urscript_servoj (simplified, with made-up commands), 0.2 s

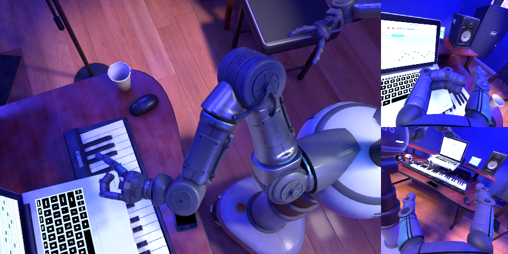R joints 109 36 39 86 27 -77 -57, 320 -70 287, -37 93 -7, 86 37 35, 83, tips 0 -50 96, 8 49 97, -8 49 97. L joints 144 3 -99 139 138 -69 -28, 128 524 423, 49 85 -18, 87 -48 10, 24, tips 0 50 96, 8 14 65, -8 14 65. Torso joints 341. Camera -59 421 1034, 34 -15 -93, -37 -93 2
right: servoj([1.9087, 0.6364, 0.6781, 1.4925, 0.4718, -1.3518, -0.9923])
right: rq_move(0)
right: set_thumb([0.000, -0.050, 0.096])
right: set_index([0.008, 0.049, 0.097])
right: set_middle([-0.008, 0.049, 0.097])
left: servoj([2.5130, 0.0532, -1.7231, 2.4236, 2.4048, -1.2078, -0.4944])
left: rq_move(180)
left: set_thumb([0.000, 0.050, 0.096])
left: set_index([0.008, 0.014, 0.065])
left: set_middle([-0.008, 0.014, 0.065])
set_torso([0.341])

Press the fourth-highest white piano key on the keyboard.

left: servoj([2.3229, 0.0064, -1.5271, 2.4154, 2.6216, -1.0982, -0.5249])
